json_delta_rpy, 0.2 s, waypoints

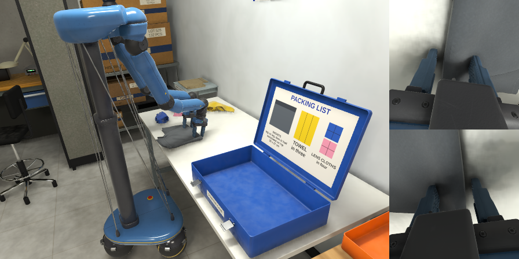R 438 -73 20, -23 0 -97, 97 1 -23, 52. L 441 97 20, -23 0 -97, -97 0 23, 51. Base. Camera -264 -1557 850, 38 82 -43, 89 -45 -7

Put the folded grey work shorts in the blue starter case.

{"right": {"position": {"x": -0.4, "y": 0.0, "z": -3.2}, "rotation": {"roll": 0.1, "pitch": 0.4, "yaw": 0.0}}, "left": {"position": {"x": 0.2, "y": 0.0, "z": -2.5}, "rotation": {"roll": 0.0, "pitch": 0.3, "yaw": 0.0}}, "base": {"forward": 0.2, "left": 0.0, "turn_left": 0.0}}
